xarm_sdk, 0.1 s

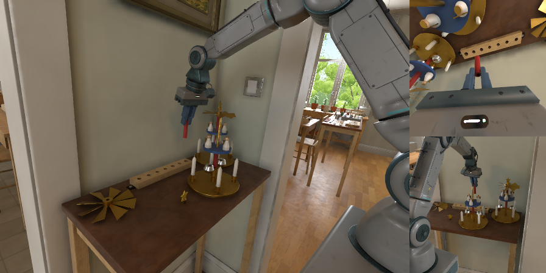R 674 45 214, 28 -1 -96, 4 100 0, 13. Base. Camera 103 500 369, 69 -67 -27, -67 -73 9
arm.set_servo_cartesian([673.8, 45.1, 214.5, -180.0, 16.5, 177.4])
arm.set_gripper_position(100)
base.move(0.0, 0.0, 0.0)

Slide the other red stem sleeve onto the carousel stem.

arm.set_servo_cartesian([632.8, 28.8, 260.7, -179.9, 15.9, 181.0])
arm.set_gripper_position(3)
